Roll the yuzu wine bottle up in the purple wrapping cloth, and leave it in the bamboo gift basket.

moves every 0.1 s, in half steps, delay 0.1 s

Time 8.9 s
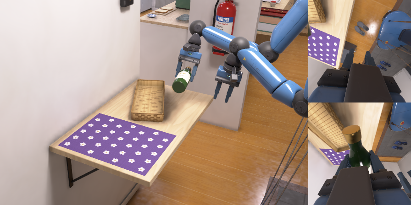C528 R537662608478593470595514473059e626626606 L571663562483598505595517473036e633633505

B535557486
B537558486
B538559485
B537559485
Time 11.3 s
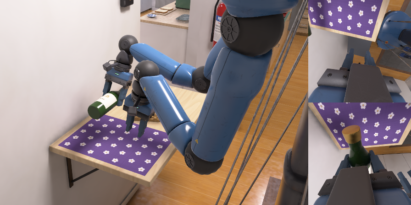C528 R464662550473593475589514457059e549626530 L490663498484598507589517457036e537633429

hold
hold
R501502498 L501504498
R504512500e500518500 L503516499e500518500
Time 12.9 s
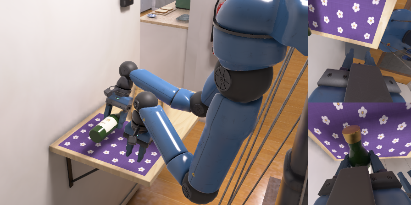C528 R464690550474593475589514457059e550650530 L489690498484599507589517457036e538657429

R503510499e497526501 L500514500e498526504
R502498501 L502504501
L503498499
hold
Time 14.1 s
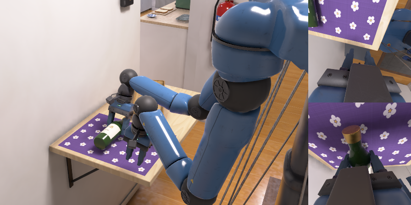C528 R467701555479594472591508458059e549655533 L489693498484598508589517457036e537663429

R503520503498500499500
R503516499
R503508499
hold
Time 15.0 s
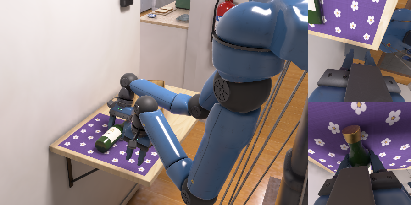C528 R467705556479594472591507458059e549655533 L489693498484598508589517457036e537663429

hold
hold
L500500500
R500498500
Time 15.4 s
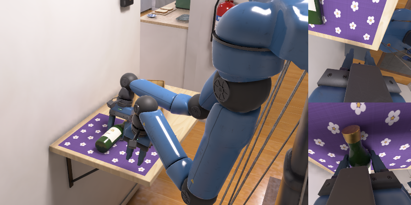C528 R467705556480594472591507458072e549655533 L489693498484598508589517457036e537663429

R500494500
R500476500 L506504507499500497500
R500456500 L509510515498500495500
R504438500 L511514518498500495500
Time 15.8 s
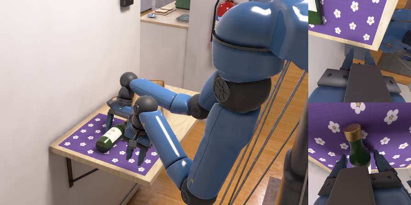C528 R467703556480594472591507458082e549655533 L490693499485599507589517457036e537663430

R515430500503500499460 L512516521498500495500
R546452501509502495460 L516518527496500494500
R578480503515502491460 L519522531495500491500
R595502504521502492500 L521522531496498489500
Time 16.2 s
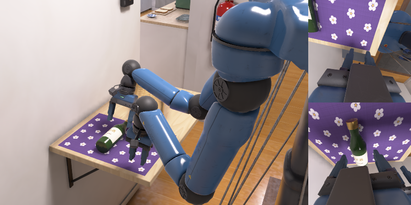C528 R472690556481595475590508458082e550656533 L492697503490599505589511457036e536662434

R599512504523504493460 L519522531495500491500
R602518503523504493471 L516520527497500492500
R602520503523502493500 L514518522499500493500
R599524499518502489500 L510516516498500495500
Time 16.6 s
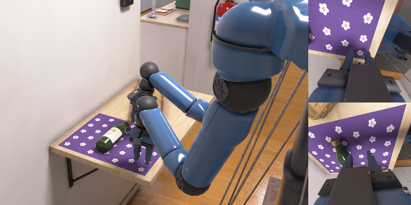C528 R493692557485599492590510457037e567663524 L497702510497600501590503457036e534660440

R592532496514502484500 L508514512
R576546488506500483500 L505512509
R556554484499500484500 L503512503501500498500
R534546489496500489500 L499512502
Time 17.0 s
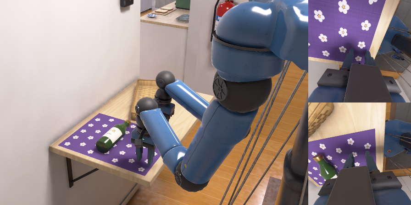C528 R513699556495600502590506457037e581665515 L498706513499600500590501457036e533659442

R514532493 L497510501
R503524497499500497500 L500510500
R501522498 L501510498
R500512500 L501506498
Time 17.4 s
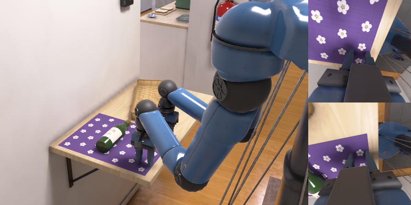C528 R518707554500600500590500457037e585665513 L498708513500600500590500457036e533659442

hold
L500504500
hold
R499502502500500500490 L500504500498500499490
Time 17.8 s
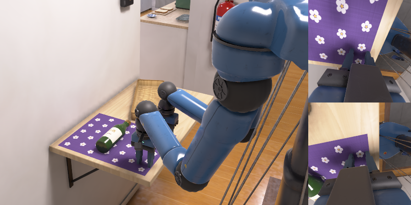C528 R518709554500600500590500457037e585665513 L498709513500600500590500457036e533659442

R492502503500500500490 L492504503500500500490
R486502507500500500490 L484504506500500500490
R480502511 L481504509
R480502511500500500490 L481504509500500500490
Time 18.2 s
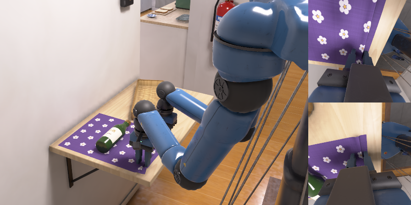C528 R516709555500600500590500457027e583665514 L496709514500600500590500457026e532658443

R489502506500500500490 L487504505500500500490
R495502502500500500490 L495504502500500500497
L500504500
R500502500500500500492 L501504498500500500494
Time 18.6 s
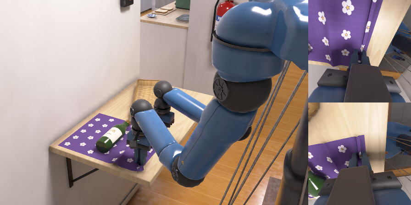C528 R514709556500600500590500457017e581665516 L494709515500600500590500457013e531657445

R500502500500500500492 L500504500500500500494
R500502500500500500492 L500504500500500500495
R500502500500500500495
hold
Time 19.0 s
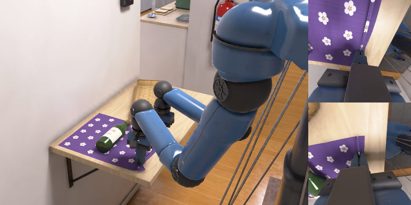C528 R514709556500600500590500457007e581665516 L494709515500600500590500457002e531657445

hold
hold
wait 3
R500500500 L498502499
R497488501502500505500 L497490501502500505500
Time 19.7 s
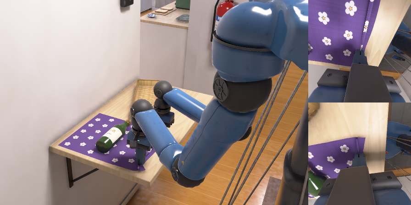C528 R514709556500600500590500457002e581665515 L494709515500600500590500457002e531657445

R494474504504500511500 L495474502504500511500
R494466504506500511500 L493466501505498513500
R495466502506500511500 L495468502506498511500
R497480501 L497480501504500506500
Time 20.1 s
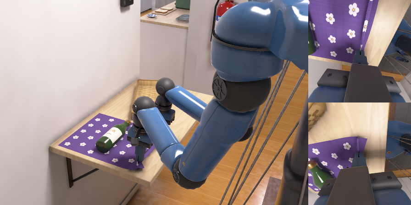C528 R513704557494600503590507457002e583665515 L493704516493600503590507457002e532658443

R500494500501500503500
hold
hold
hold
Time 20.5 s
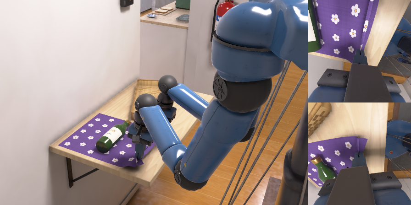C528 R512701557490599504590510457002e584665514 L493702516491599505590510458002e533658443

L500498500
hold
L502498501
hold
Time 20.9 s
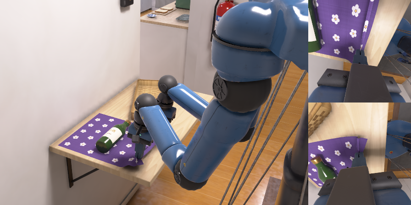C528 R512701557491599504590510457002e583665514 L493702516491599505590510458002e533658443

hold
hold
hold
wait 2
R491478505503500503500 L491478505502500505500
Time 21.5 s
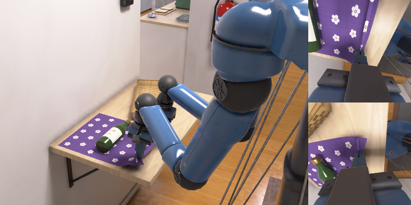C528 R512701557491599504590510457002e583665514 L493701516491599505590510458002e533658443

R480456511505500509500 L480456511504500511500
R468440516506500511500 L467438516505500513500
R455430521507500514500 L452428522507502514500
R441430528505500513500 L438430529505502513500
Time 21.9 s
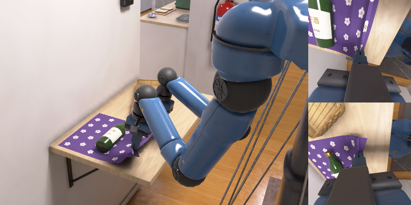C528 R507691559484598508589518458002e580665516 L487691519483598508589519458002e532657445

R430438534504500511500 L428438533504500511500
R421454539 L419452538
R416468541 L415466543
R414484540500500496500 L413486542498500495500
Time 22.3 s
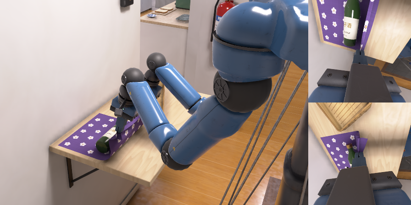C528 R491679567478597510588524458002e566662524 L471678527478597510587525458002e523651455

R417502537496500489500 L416504539496500489500
R430516532494500489500 L430518532495500487500
R444526527493500486500 L444528527493500486500
R455536521494500489500 L454538523494500489500
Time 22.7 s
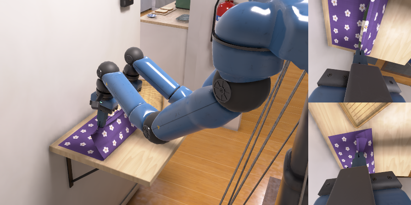C528 R474680575486599507589515457002e548654534 L454680535486599506589515457002e510636466

R463546518 L463548518
R471554515 L472556514502500501500
R483554508502500505500 L486556507505500504500
R496550500504500506500 L499550502504500506500
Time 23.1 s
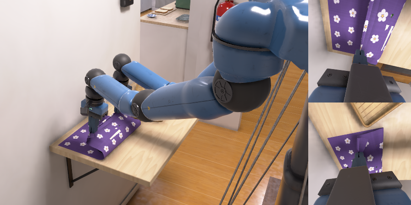C528 R466691579490599505590511457002e540649538 L446691539489599505590512457002e501622473

R505544498 L507546499
R508532497501500503513 L508534497500500500513
R505516498 L505516498500500500500
R502504501500500500500 L502504501
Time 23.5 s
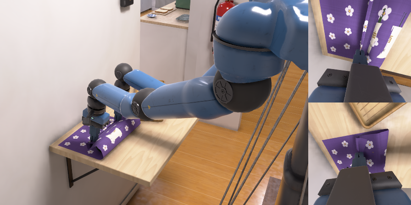C528 R466699579487599506589514457002e543651536 L447700538488599506589514457002e501621473

R500500500
hold
hold
R497492501500500500511 L497492501500500500511
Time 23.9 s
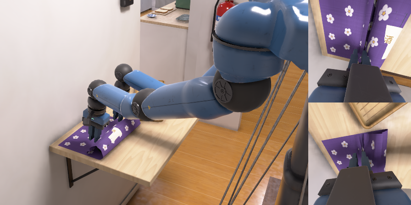C528 R466700579487599506589514457015e543651536 L447700538487599506589514457015e501622473

R491476505 L490478502
R488460503501500503500 L485464500501500503500
R490450498502500505500 L483454490504500506500
R495446487503500508500 L483454475503500508500
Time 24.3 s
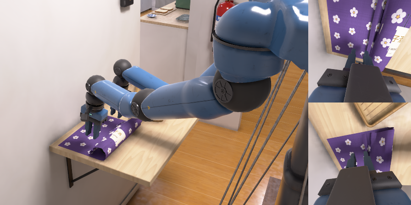C528 R464693579486599507589516457026e541650537 L444694539486599507589516457026e501622473

R501460459503500503500 L493460453503500508500
R506480428500500496500 L503468435505500509500
R508492409497500492500 L513478423503500508500
R510496401495500491500 L523484411504500506500
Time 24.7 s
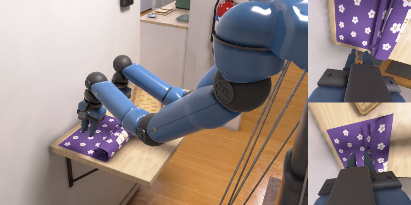C528 R465686568486599507589516457026e542652533 L443686528479597510588523458026e505636463

R515500399494500489500 L533492407502500505524
R523506401494500489500 L543496410500500504500
R535512419494500493500 L557498418501500503500
R542518451 L572502429
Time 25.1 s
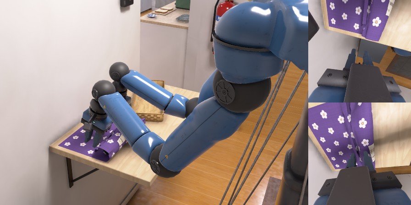C528 R469687546493600504590508457026e545654525 L451684508475596512587527458031e515651447

R536516479 L581506438
R519508493 L585508444
L584508446
L584508446
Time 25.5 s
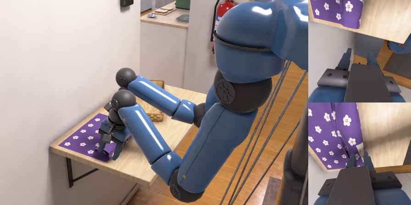C528 R475690542493600503590507457026e551658521 L469685494475596512586528458050e529661433

L575508451
L561506462500500500500
L539504478
L517502492
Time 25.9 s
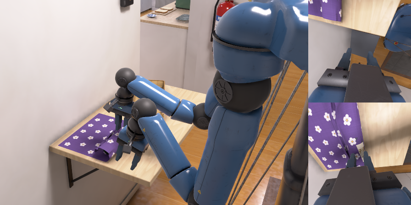C528 R475690541494600503590507457026e551658521 L484686484475596512586528458050e541665421

R499500502
hold
hold
hold
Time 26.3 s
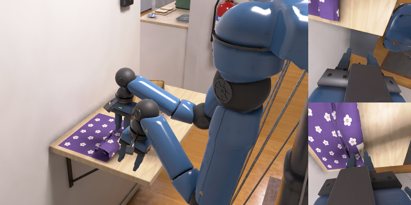C528 R474690542494600503590507457026e551658521 L485686484475596512587528458050e542665419

L501500498
hold
hold
hold
R517504492
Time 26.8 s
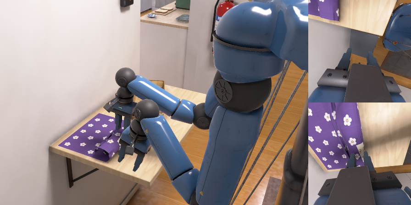C528 R475690542493600503590507457026e551658521 L485686484475596512587528458050e542665419

R533510484501500503500
R534518483502500501500 L503500499
R523524488501500498500
R497520501
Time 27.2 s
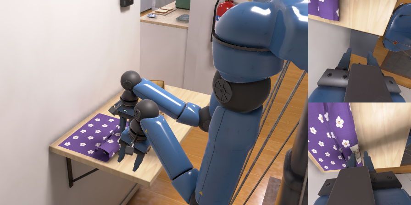C528 R480692539493600503590508457026e557660519 L485686484475596512587528458050e542665419

R475514513
R458504520
R452498522
R452500522
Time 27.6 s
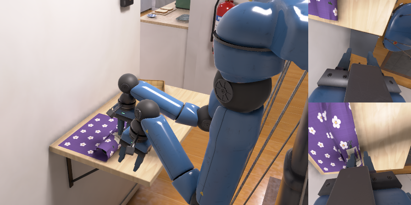C528 R476694541493600504590508457026e554659521 L485686484475596512587528458050e542665419

R452502522
R452502524
R453502525
R452498524
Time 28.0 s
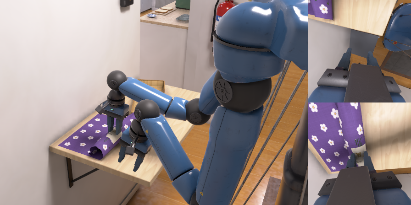C528 R465694546494600503590507457026e544654524 L485686484475596512587528458050e542665419

R452496522
R452496522
R452498524
R454504523
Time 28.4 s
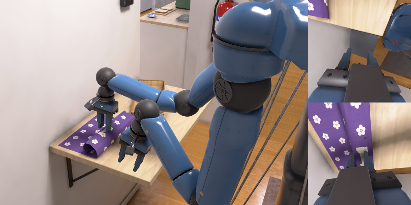C528 R454694551494600503590507457026e534647528 L485686484475596512587528458050e542665419

R458508520500500500500
R467510516
R477510512
R490496507
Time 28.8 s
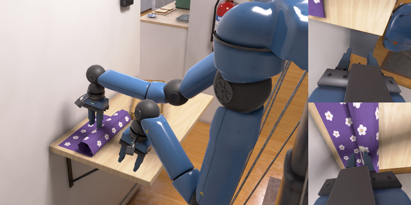C528 R445693556494600503590507457026e525639531 L485686484475596512587528458050e542665419

R503480499
R522472490
R543474478
R560484470
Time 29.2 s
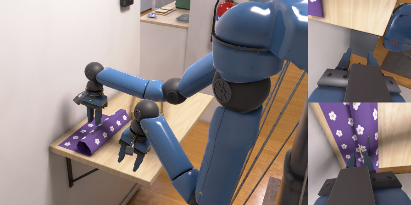C528 R445690556494600503590507457026e525640531 L485686484475596512587528458050e542665419

R564494470
R553506476
R537510482
R519508491
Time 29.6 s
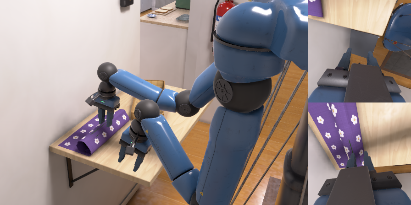C528 R458689550493600503590507457026e536649526 L485686484475596512587528458050e542665419

R505502498
hold
hold
R500518500
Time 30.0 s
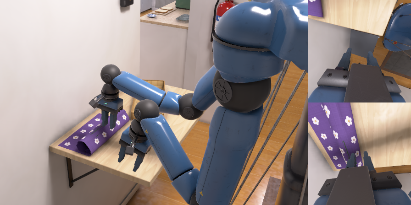C528 R460690549494600503590507457026e539651526 L485686484475596512587528458050e542665419

R497532503
R483528508
R469512515
R459500519
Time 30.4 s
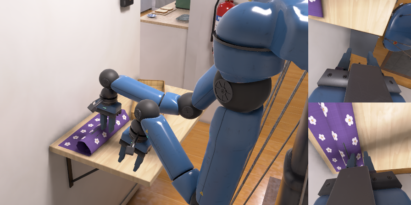C528 R458695550494600503590507457026e538650526 L485686484475596512587528458050e542665419

R455498521
R460502521
R466502517
R474502514
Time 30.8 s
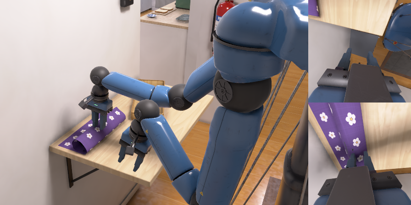C528 R448694554494600503590507457026e529643529 L485686484475596512587528458050e542665419

R477504512
R480504511
R483502508500500500540
R494486504501500503540
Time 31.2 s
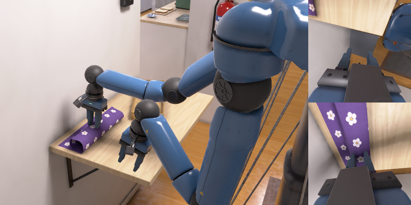C528 R443694557494600503590507457026e524638531 L485686484475596512587528458050e542665419

R505472498505500509540
R522480490511500520540
R538496480515500531540
R551510475517500536540
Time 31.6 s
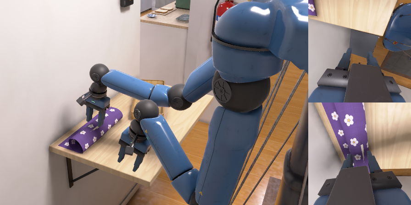C528 R446691556483598509588519458053e529643529 L485686484475596512587528458050e542665419

R559524472517500536534
R550536477513500525500
R530542487
R503534499
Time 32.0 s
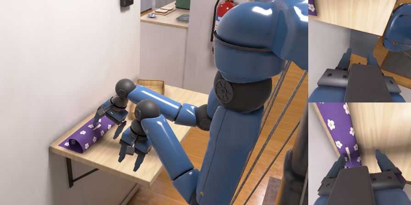C528 R457697550462591519582542461094e554659521 L485686484475596512587528458050e542665419

R479520508
R465506515
R461496518
R462496520
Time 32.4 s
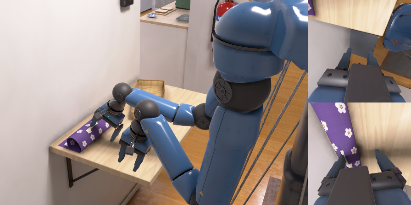C528 R452700553462591519582543461094e552658521 L485686484475596512587528458050e542665419

R460498521
R458500520
R458504520500500500490
R460508519
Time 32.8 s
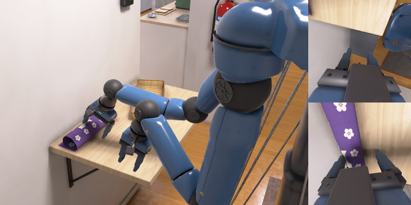C528 R443699557462591519582542461094e543654524 L485686484475596512587528458050e542665419

R467508516
R472506514
R472506514
R469506515
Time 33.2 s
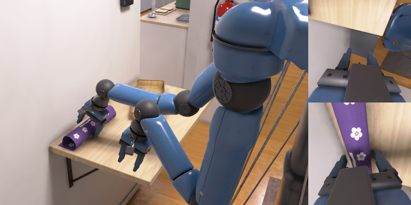C528 R435701561462591519582542461084e535648527 L485686484475596512587528458050e542665419

R471506515498500499490
R477504512499500497500
R486506507498500495500
R493506501497500492500
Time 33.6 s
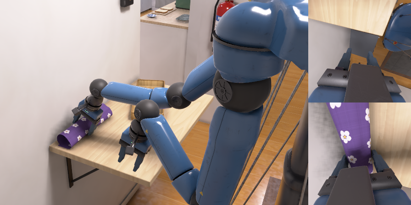C528 R429703563463591518582541460074e528642530 L485686484475596512587528458050e542665419

R497502501497500492500
R500502500
R500500500498500499500
hold
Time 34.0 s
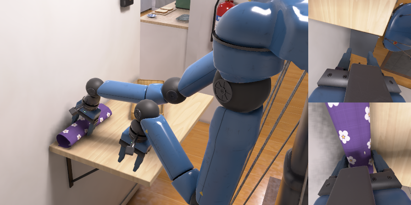C528 R429704564468593516584536460074e524638531 L485686484475596512587528458050e542665419

hold
R500500500501500498496
R501504498498500495500
R503506499495500491500
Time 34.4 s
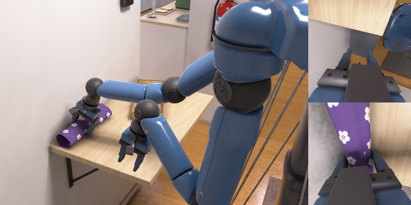C528 R429704564469594516584535459074e523637531 L485686484475596512587528458050e542665419

R504506500492500488500
R503506499493500486500
R503506499495500487500
R503506497496500489500
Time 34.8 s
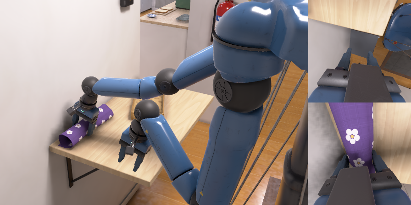C528 R429705564477597511587525458070e518630534 L485686484475596512587528458050e542665419

R503502497496500494500
hold
hold
R500500500500500500490
